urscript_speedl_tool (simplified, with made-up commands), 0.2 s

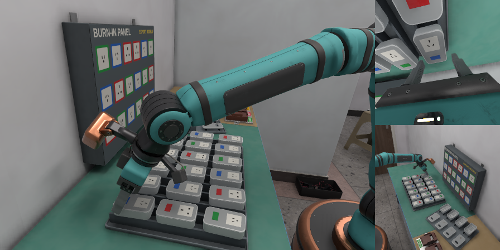R -130 363 428, -42 91 6, -14 0 -99, 68. Camera 437, 2 39 92, 100 -4 0

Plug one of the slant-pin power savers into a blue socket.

speedl(in_tool([0.037, -0.004, 0.065, 0.00, 0.00, 0.00]), a=5)
rq_move(96)
